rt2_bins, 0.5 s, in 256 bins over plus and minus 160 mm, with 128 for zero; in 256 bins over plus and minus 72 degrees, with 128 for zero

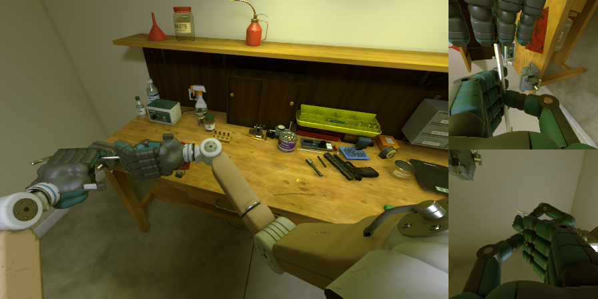R 633 25 289, 40 92 0, -92 40 1, 0, tips 0 -10 179, 43 9 183, 14 10 183, -14 9 183, -43 9 183. L 669 139 249, 81 -36 -46, -41 19 -89, 0, tips 0 -24 153, 43 -43 185, 14 -43 185, -14 -43 185, -43 -43 185. Camera 96 -39 694, 67 -36 -65, -46 -89 0

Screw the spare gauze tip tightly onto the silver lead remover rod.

0 126 129 126 184 217 155 255 128 128 128 128 128 128 128 128 128 128 128 128 128 128 128 128 128 128 128 128 128 255 128 128 128 128 128 128 128 128 128 128 128 128 128 128 128
